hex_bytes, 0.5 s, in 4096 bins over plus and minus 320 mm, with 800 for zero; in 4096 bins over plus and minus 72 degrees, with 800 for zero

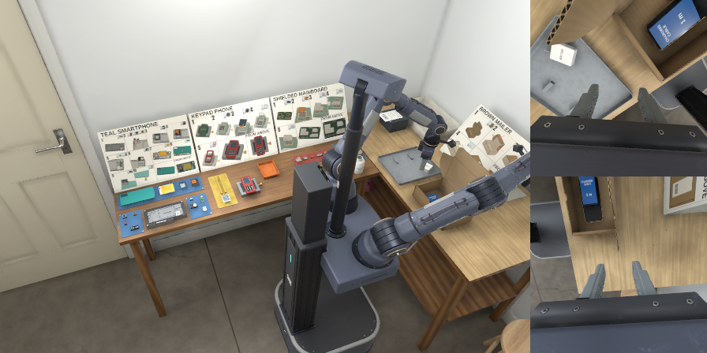R 937 1131 1080, -7 98 21, 95 0 32, 40. L 734 1283 1387, 0 100 0, -44 0 -90, 59. Base. Camera 1423, -1 70 71, 100 1 0

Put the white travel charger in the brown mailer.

800800800800800800A337CC66D81280680245D775800800800
